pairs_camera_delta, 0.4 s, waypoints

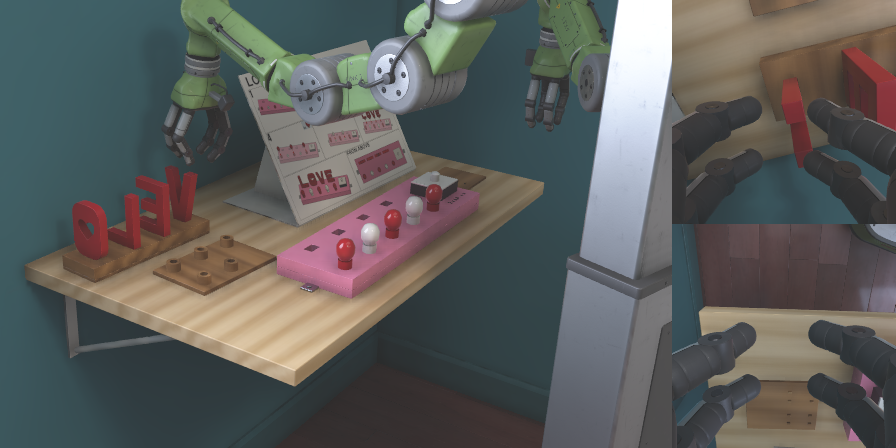R 415 -207 1919, -4 92 40, -49 33 -81, 30, tips 18 -23 146, 18 23 147, -18 23 146, -18 -23 147. L -248 -127 1706, -14 88 45, -78 19 -60, 26, tips 18 21 147, 18 -21 147, -18 -21 147, -18 21 147. Base. Camera 732, 4 -92 -40

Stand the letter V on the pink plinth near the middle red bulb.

R: position x=+0 y=+0 z=+0 rotation rx=-0.1 ry=+0.0 rz=+0.0 grip=-1 index index_x=+0 index_y=+0 index_z=+0 middle middle_x=+0 middle_y=+1 middle_z=+0 ring ring_x=+0 ring_y=+0 ring_z=+0 | L: position x=-29 y=+12 z=+18 rotation rx=+3.6 ry=-13.0 rz=-5.5 grip=-1 index index_x=+0 index_y=+0 index_z=+0 middle middle_x=+0 middle_y=+1 middle_z=+0 ring ring_x=+0 ring_y=+0 ring_z=+0 | base forward=+0 left=+0 turn_left=+0.0
